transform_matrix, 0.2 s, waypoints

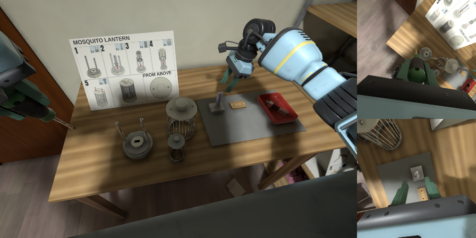R 628 -308 909, 1 27 -96, 100 -5 0, 44. L 403 190 1140, 35 4 -94, 45 -88 14, 32. Base. Head -12 52. Camera 172 -16 1339, 60 -13 -79, -21 -98 0
right matrix: 0.045 0.999 0.013 0.628 0.963 -0.047 0.266 -0.308 0.267 0.000 -0.964 0.909; gripper: 0.044
left matrix: 0.818 0.455 0.351 0.403 0.473 -0.880 0.037 0.190 0.326 0.136 -0.936 1.140; gripper: 0.032
base: 0.000 0.000 0.000
head: -0.209 0.909

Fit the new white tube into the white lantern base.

right matrix: 0.052 0.999 0.015 0.628 0.962 -0.054 0.266 -0.296 0.267 0.001 -0.964 0.867; gripper: 0.038
left matrix: 0.816 0.462 0.348 0.403 0.480 -0.876 0.037 0.190 0.322 0.137 -0.937 1.140; gripper: 0.000
base: 0.000 0.000 0.001
head: -0.199 0.907
